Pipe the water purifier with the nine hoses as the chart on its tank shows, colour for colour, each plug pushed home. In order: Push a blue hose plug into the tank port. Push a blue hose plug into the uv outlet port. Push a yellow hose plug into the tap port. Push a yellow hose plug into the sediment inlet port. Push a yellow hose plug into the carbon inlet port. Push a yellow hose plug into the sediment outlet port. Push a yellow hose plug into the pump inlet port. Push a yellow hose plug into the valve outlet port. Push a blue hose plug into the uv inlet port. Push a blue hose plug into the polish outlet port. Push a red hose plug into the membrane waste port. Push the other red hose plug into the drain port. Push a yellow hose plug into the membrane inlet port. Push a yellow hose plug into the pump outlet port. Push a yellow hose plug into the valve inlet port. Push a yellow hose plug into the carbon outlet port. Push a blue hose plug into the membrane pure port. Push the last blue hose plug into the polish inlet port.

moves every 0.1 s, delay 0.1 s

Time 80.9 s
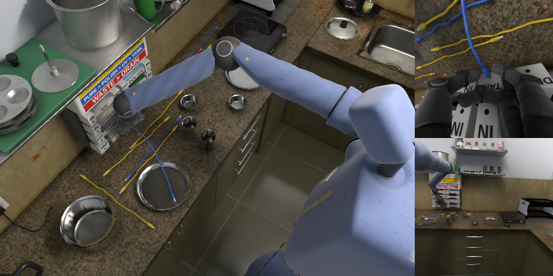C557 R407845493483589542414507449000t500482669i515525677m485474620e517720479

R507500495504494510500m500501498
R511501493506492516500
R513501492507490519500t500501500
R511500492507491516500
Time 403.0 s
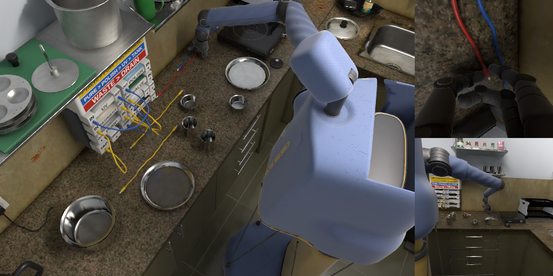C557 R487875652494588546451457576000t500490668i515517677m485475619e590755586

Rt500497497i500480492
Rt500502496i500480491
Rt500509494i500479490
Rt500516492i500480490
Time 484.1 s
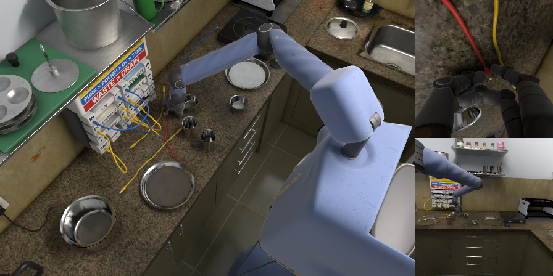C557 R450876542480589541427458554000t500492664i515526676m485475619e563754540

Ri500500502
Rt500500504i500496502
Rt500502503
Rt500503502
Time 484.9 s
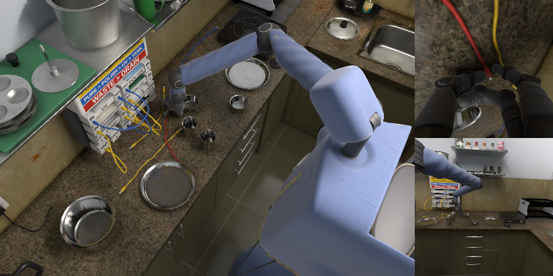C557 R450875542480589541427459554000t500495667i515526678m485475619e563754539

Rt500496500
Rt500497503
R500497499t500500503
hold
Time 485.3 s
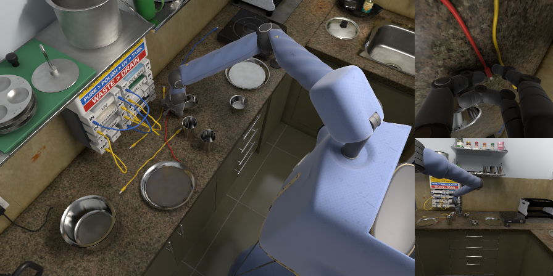C557 R450875542480589541427459554000t500491667i515526678m485475619e563754540

Rt500501501
Rt500500501
hold
Rt500500498i500488501
Rt500499497i500484498
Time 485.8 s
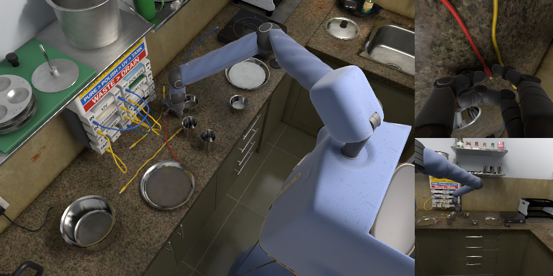C557 R450875542480589541427458554000t500491668i515526678m485475619e563754540

Rt500500497i500482496
Rt500500501i500479493
Rt500501501i500478490
Rt500504500i500478490
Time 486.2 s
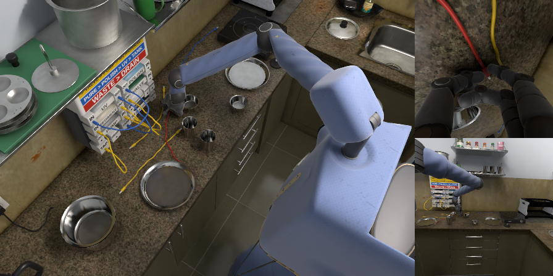C557 R450874542479589541427458554000t500489668i515513677m485475619e563754540

Rt500509496i500479489
Rt500512493i500479489
Rt500513492
Rt500514492
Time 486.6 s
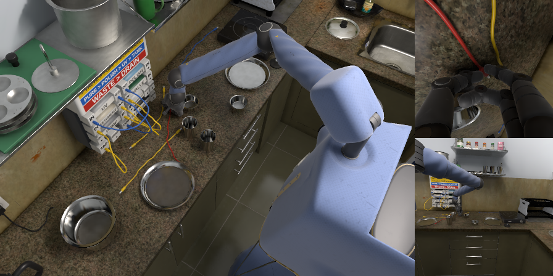C557 R450875542480589541427458554000t500488669i515509675m485475619e563754540

Rt500515491i500480490
Rt500516491i500481491
hold
hold
R501496497e498497500
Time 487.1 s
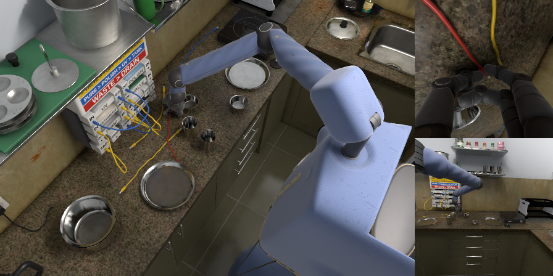C557 R450875542480589541427458554000t500488669i515509675m485475619e563754540

R501491496
R501482493501499499500
R501474491
R502469489501498498500
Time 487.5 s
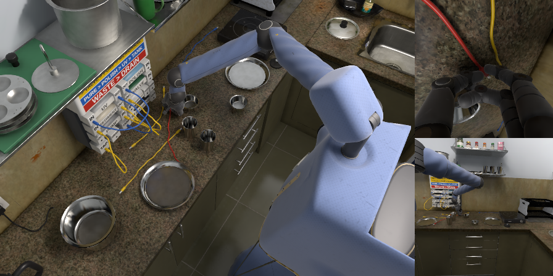C557 R450869540480589541426458553000t500488669i515509675m485475619e563750540

R502468488501498497500e493484500
R502463486502498496500e491481500
R502458484502497496500e490479499
R503454481502497496500e490477499
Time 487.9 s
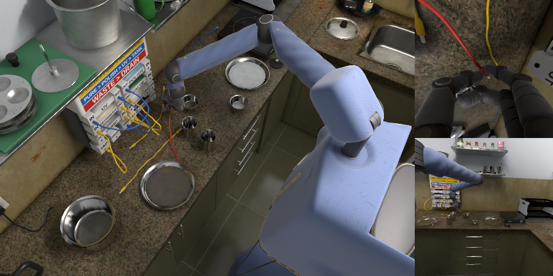C557 R451854535482589542422460549000t500488669i515509675m485475619e560742541

R503450480502496495500e488474498
R502451479502496495500e487474497
R502454480502496495500e484465495
R502455480502497494500e479450492
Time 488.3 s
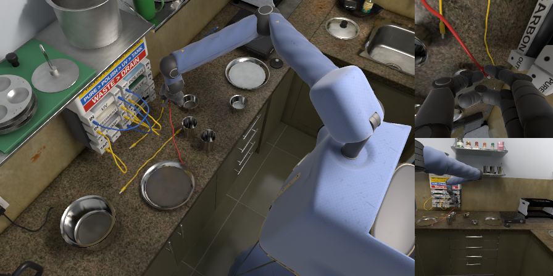C557 R453835527484588544418463543000t500488669i515509675m485475619e556729540

R503455480503496494500e477441488
R502451478503496494500e478434485
R506454476503495493500e478436480
R505449474503495493500e481432477
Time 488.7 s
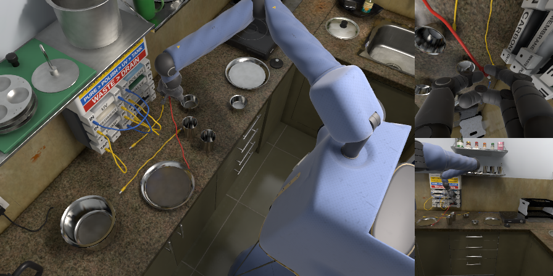C557 R454816518487588547412468536000t500488669i515509675m485475619e547703534

R505449472502495492500e481435473
R505450471502494491500e482438470
R505452469503493491500e482441466
R505453467503493491500e483440461
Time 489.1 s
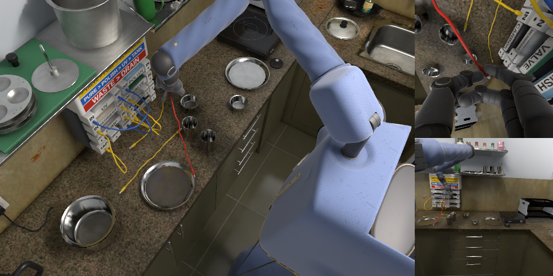C557 R457797507492587549406477526000t500488669i515509675m485475619e540676522

R505454465503493490500e483434451
R506456463503493489500e484428441
R506458460503492489500e485427431
R507459458502491488500e488430424
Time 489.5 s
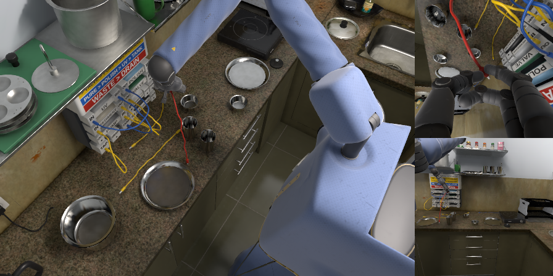C557 R459779493498585553402489514000t500489669i515509675m485475619e534646498

R507462458502491488500e491442426
R507465458502491488500e493460440
R507471461502492489500e493476455
R506475466501493490500e494478454
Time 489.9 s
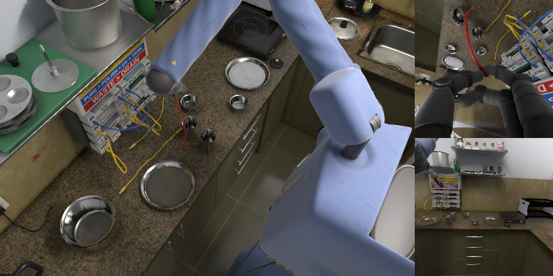C557 R463765476505582557400505501000t500489669i515509675m485475619e531626472

R504480472501495491500e496479455
R503483475501496492500e496486464
R503486477501496494500e496493476
R503488481501496495500e497495484
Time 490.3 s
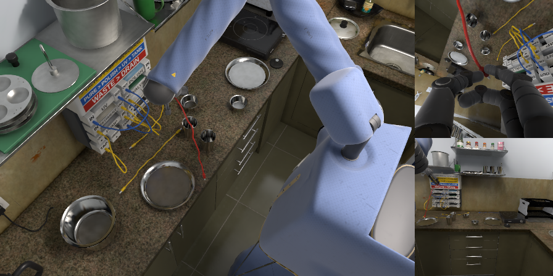C557 R464758466509581559401516494000t500489669i515509675m485475619e531619456

R503492486500497496500e496498489
R502495491500499497500
hold
hold
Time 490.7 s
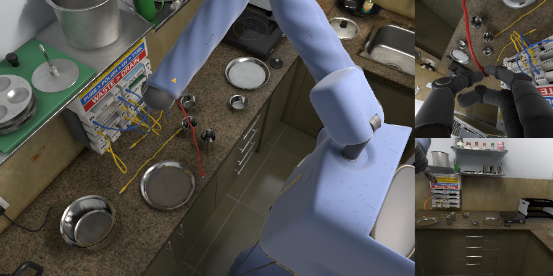C557 R465756462511580559402520492000t500489669i515509675m485475619e530618452

hold
hold
hold
hold
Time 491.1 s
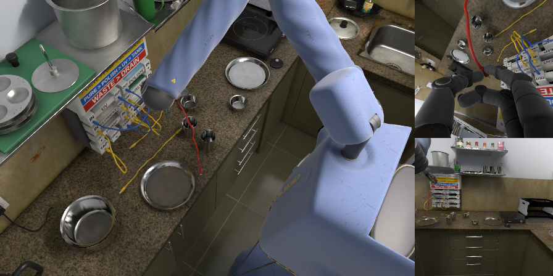C557 R465756462511580559402520492000t500489669i515509675m485475619e530618452

R501499497
hold
hold
hold
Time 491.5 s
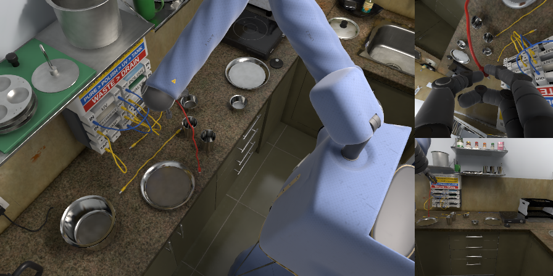C557 R465757462511580559402520492000t500489669i515509675m485475619e530618452

B500501500
B497506497
B493514492
B488525487
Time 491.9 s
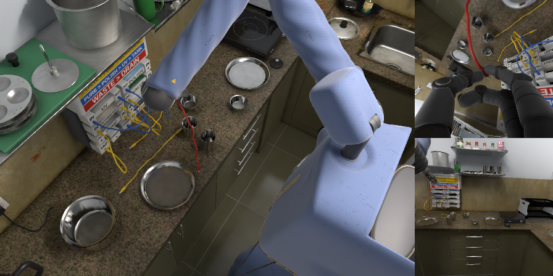C557 R466757461512580559402520493000t500489669i515509675m485475619e530618450

B484535482
B480545477
B477552473
B474558470
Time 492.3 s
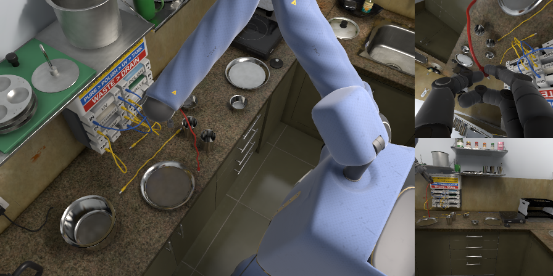C557 R470756449516580558402520499000t500489669i515509675m485475619e533618434

B473562468
B473563468
B473561469
B473559470
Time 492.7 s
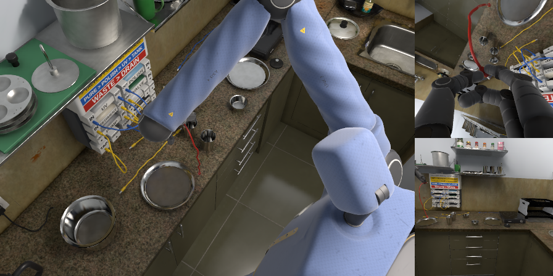C557 R474756432521580556402520508000t500489669i515509675m485475619e536618412

B475555471
B479548475
B482540480
B486531485
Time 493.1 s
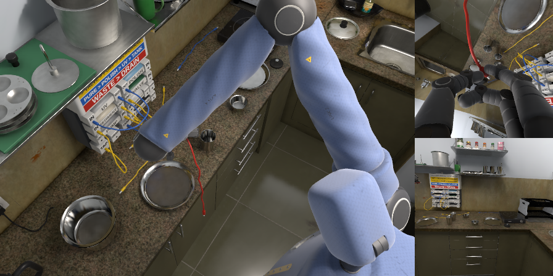C557 R477756419525580555403520515000t500489669i515509675m485475619e537618395

B491520490
B496509495
hold
hold
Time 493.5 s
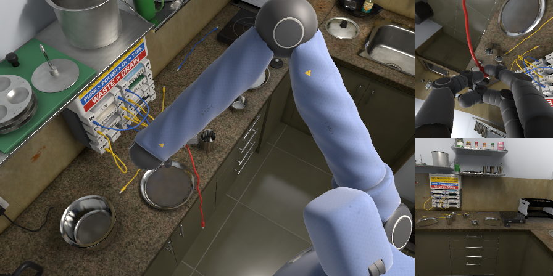C557 R477757416526580554404520517000t500489669i515509675m485475619e537618390

hold
hold
hold
hold
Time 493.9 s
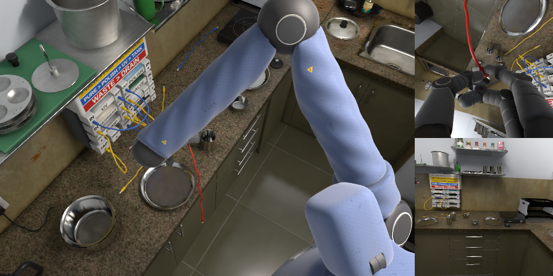C557 R477757416526580554403520517000t500489669i515509675m485475619e537618390

hold
hold
hold
hold
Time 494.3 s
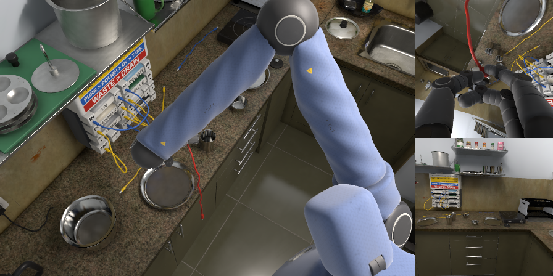C557 R477757416526580554403520517000t500489669i515509675m485475619e537618390

hold
hold
hold
hold
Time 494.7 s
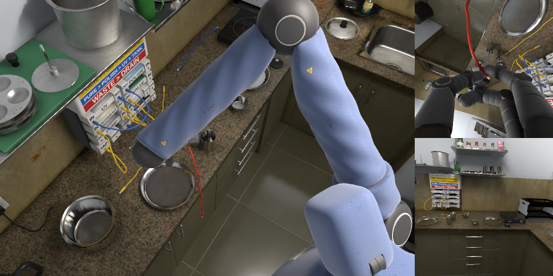C557 R477757416526580554403520517000t500489669i515509675m485475619e537618390

hold
hold
hold
hold
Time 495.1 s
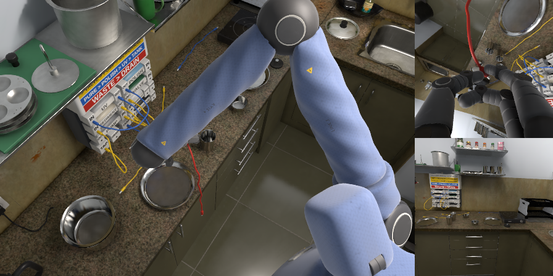C557 R477757416526580554403520517000t500489669i515509675m485475619e537618390

hold
hold
hold
hold
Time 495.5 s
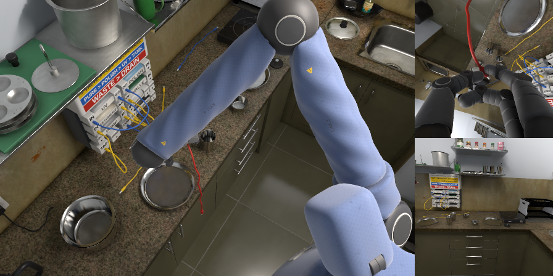C557 R477757416526580554403520517000t500489669i515509675m485475619e537618390

hold
hold
hold
hold
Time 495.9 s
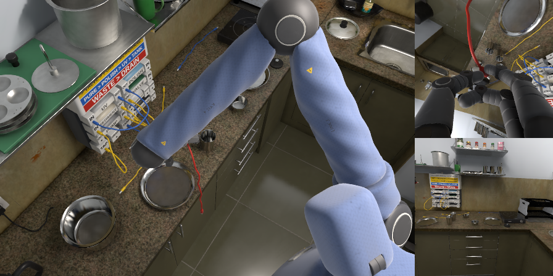C557 R477757416526580554403520517000t500489669i515509675m485475619e537618390

hold
hold
hold
hold
hold
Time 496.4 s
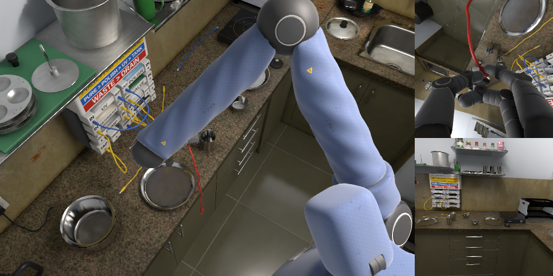C557 R477757416526580554403520517000t500488669i515509675m485475619e537618390

hold
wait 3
R497499501
R494501504
R489503510
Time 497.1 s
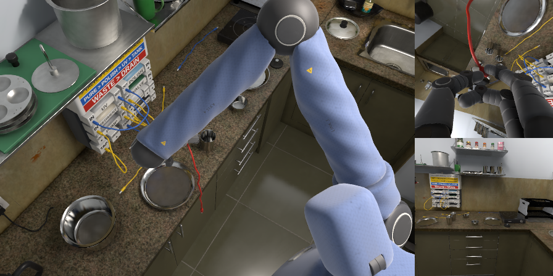C557 R476757417526580554403520517000t500488669i515509675m485475619e536619390

R485505515
R482507519
R480507520e485514504
R477508523e484515503
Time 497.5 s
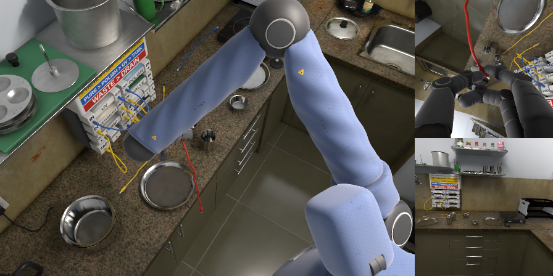C557 R470760424526580554404520517000t500488669i515509675m485475619e532623392

R474508526e482518506
R471510531e479522508
R469512533e477525507
R470511532e478525506
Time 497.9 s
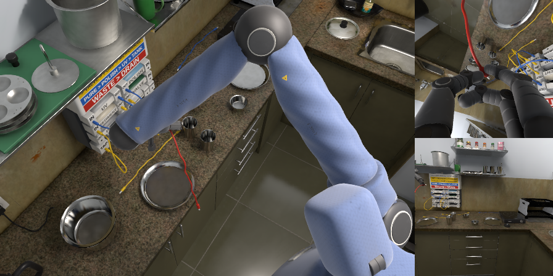C557 R459764437527580554404521517000t500488669i515509675m485475619e523632395

R473509528e480523505
R479506521e484519504
R484505517e486517504
R486504514e488516504
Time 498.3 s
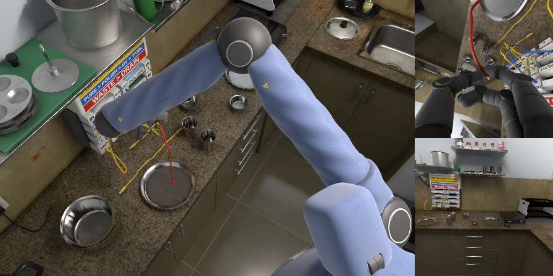C557 R448768449527580554404521517000t500489669i515509675m485475619e517639396

R487504513500499500500e488516503
R489503509
R493501505
R497499501
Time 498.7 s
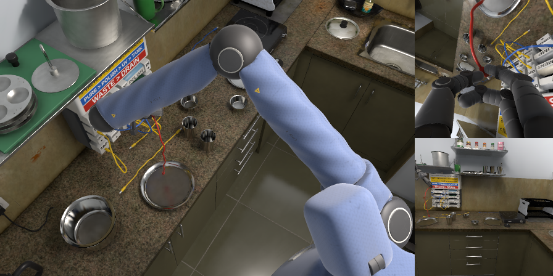C557 R443770454527580553404521517000t500489669i515509675m485475619e514643396

hold
hold
hold
hold
